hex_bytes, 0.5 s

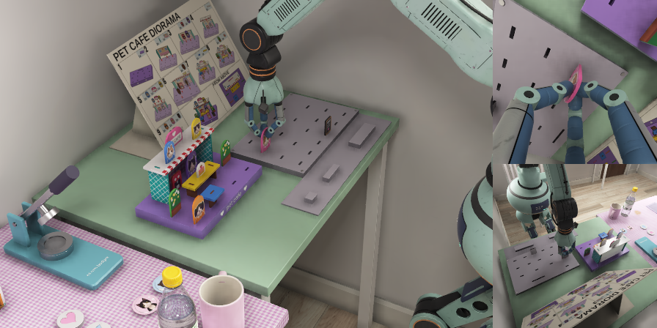R 9 930 1477, 0 100 0, -86 0 51, 0, tips 0 -10 146, 5 4 146, -5 4 146. Base. Camera 981, -2 57 82, 100 4 0

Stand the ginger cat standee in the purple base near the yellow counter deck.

9617ED5FA800800800D42800800800800800800800800800800800800
